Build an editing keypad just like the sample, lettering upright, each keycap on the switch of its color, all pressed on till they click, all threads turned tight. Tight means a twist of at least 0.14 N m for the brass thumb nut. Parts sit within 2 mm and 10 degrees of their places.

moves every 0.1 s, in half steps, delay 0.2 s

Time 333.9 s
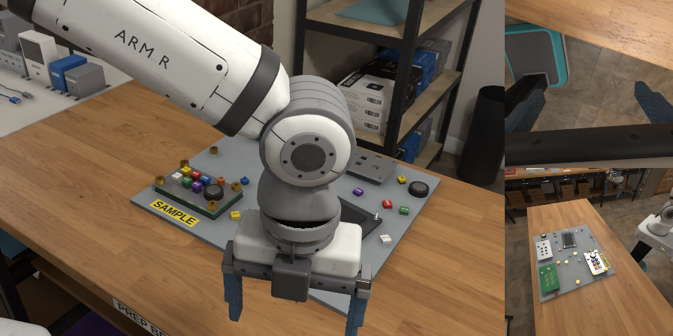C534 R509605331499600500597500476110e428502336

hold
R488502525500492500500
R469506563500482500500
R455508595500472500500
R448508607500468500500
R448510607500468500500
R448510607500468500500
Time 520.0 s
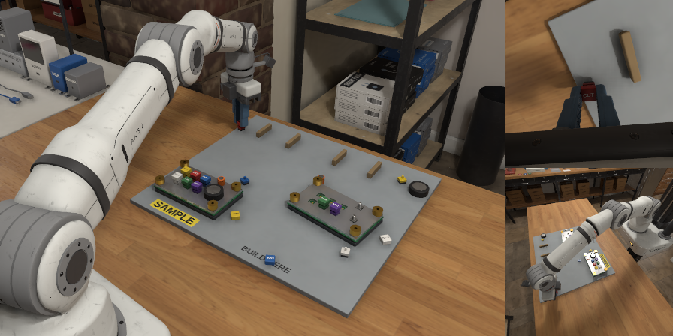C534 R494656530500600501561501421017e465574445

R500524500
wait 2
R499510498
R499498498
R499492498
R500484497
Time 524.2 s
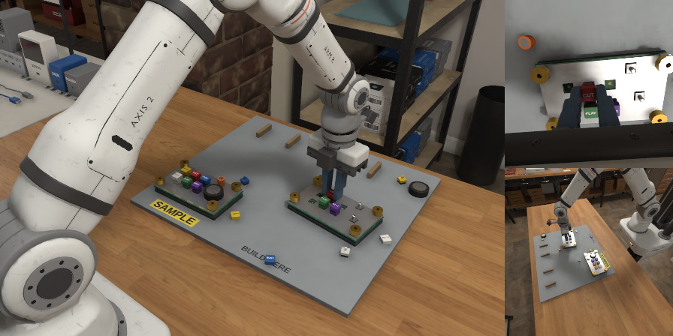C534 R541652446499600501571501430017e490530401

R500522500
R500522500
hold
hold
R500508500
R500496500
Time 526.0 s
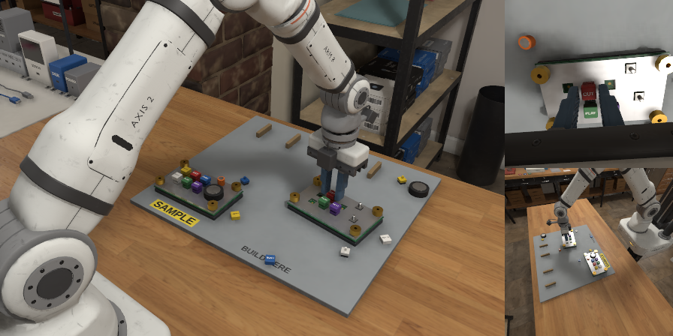C534 R541651446499600501571501430023e490529401

R474472470500502500500
R449476441500506500500
R429484420500508500500
R422494410500510500500
R418500408498510501500
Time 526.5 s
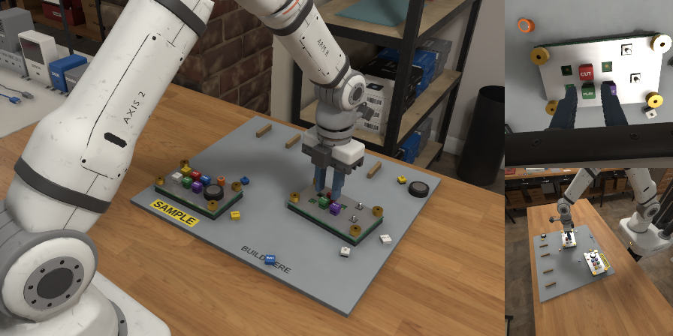C534 R536647441499600501570501429033e486523396

R418500408498510501500
R420502410498510501500
R425508414500510500500
R443524433
R462538456498504501500
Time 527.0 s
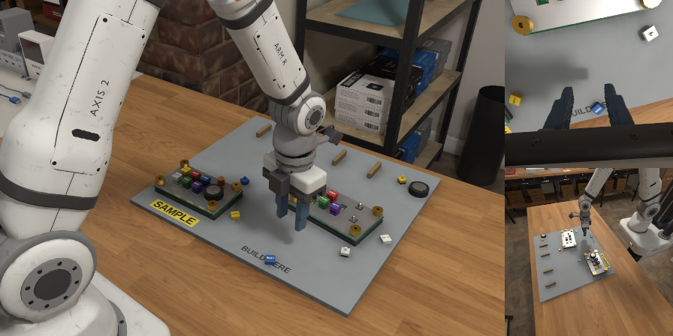C534 R515646418500600501564501423037e474511384

R482532481
hold
hold
hold
R500518500
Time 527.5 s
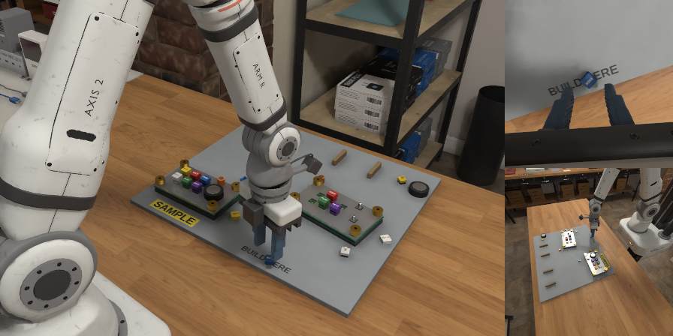C534 R506652408499600500561501421037e474510382

R500534500
R500536500
R501524502
R500514500
R500508500
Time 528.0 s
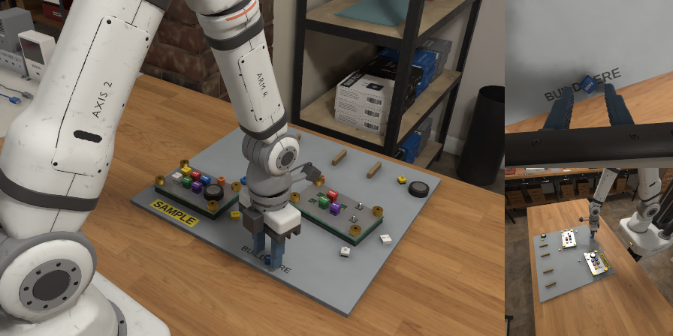C534 R506657408499600500561501421037e477513385

hold
hold
R499500498500500500476
hold
hold
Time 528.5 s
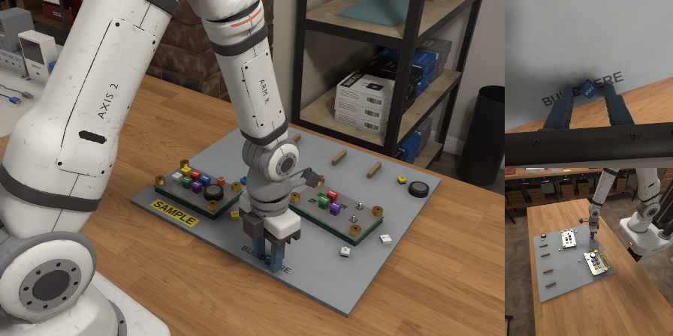C534 R506660408499600500561501421037e479515386

hold
hold
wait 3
R500494500
R501486502
R498458511500496500500
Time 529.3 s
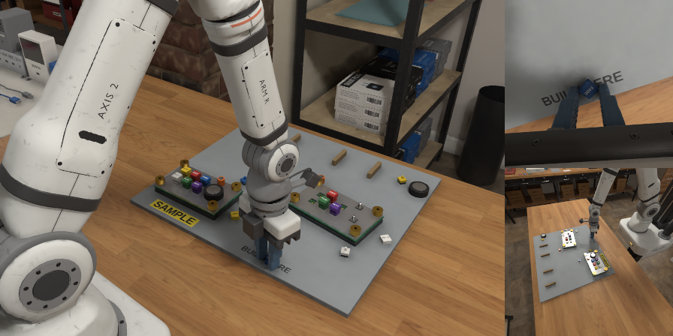C534 R506660408499600500561501421024e479515386

R496436525500490500500
R489438554500480500500
R485458579500472500500
R482478600500468500500
R480488604501466502500
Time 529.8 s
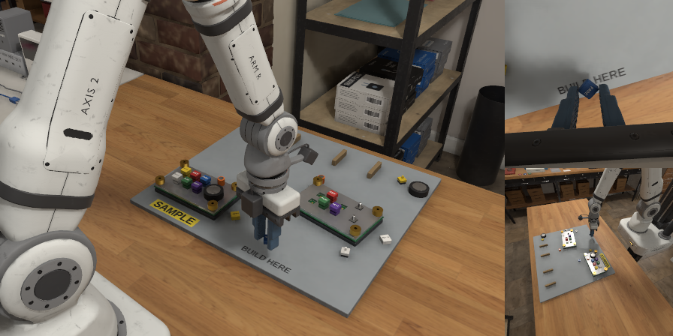C534 R505648415500600500568500427024e469509384

R480492604501464502500
R481492606503464500500
R481494606502464499500
R480494604500464500500
R480492604500464500500
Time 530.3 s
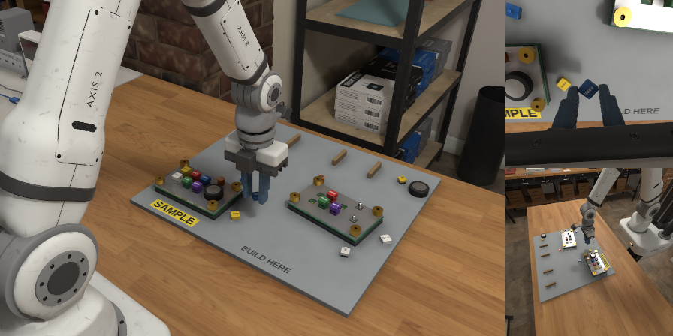C534 R501645439499600500586500449024e467513394

R481494601501464502500
R485508579503472500500
R490520556503482500500
R497518527502490499500
R499506508500496500500
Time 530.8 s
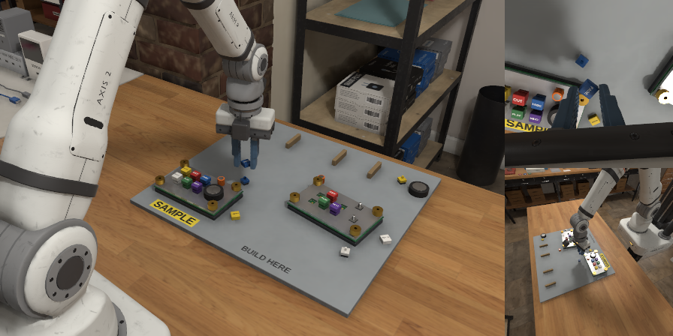C534 R496644464499600499597501477024e465520407

hold
hold
R500520500500502500500
R500538500500504500500
R500540500
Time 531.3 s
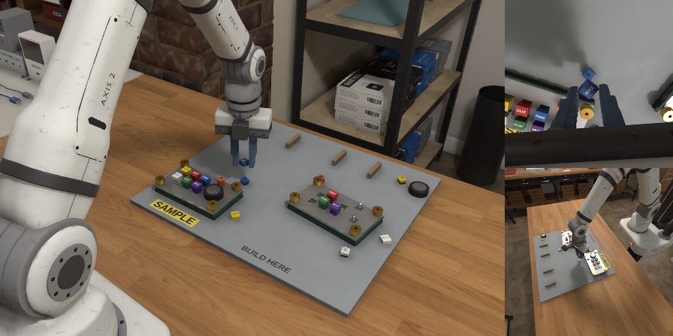C534 R496647468499600500598501481024e466523411

R500528500
R499516498
R500512500
R500508500
R500508500
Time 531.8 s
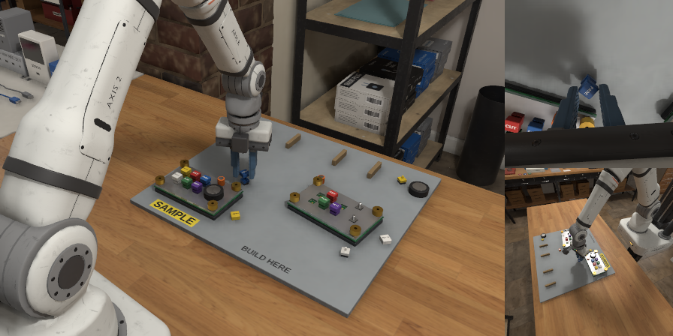C534 R496654468499600500598501479024e467526414

R500510500
R500512500
R500516500
R500520500
R499520498
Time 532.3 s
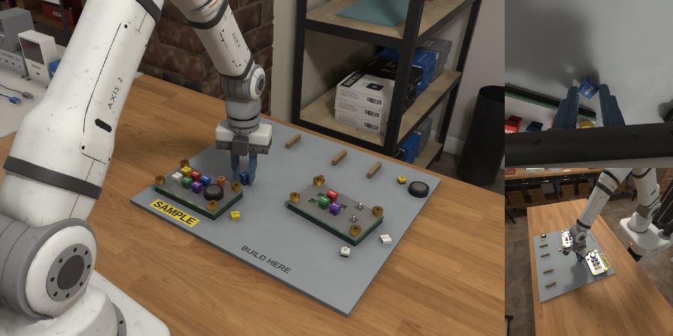C534 R496656468499600500598501479024e468527415

R499518498
hold
hold
R499506498
R499496498
R499492498
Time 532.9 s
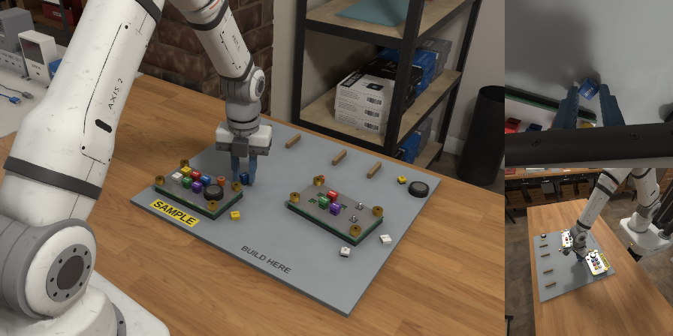C534 R496657468500600501598501479024e468527415

R500484497500498500500
R511454495500488500500
R527428486500474500500
R555430471500446500500
R584454456500420500500
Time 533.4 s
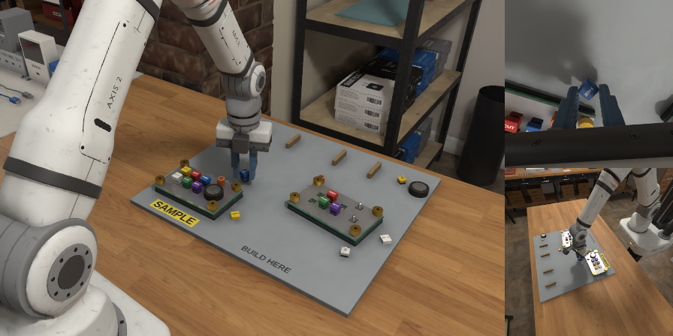C534 R497653468499600500598501482024e467525413

R604478449499402498500
R609488446499394498500
R609494446499390498500
R609494446499390498500
R610496445499390498500
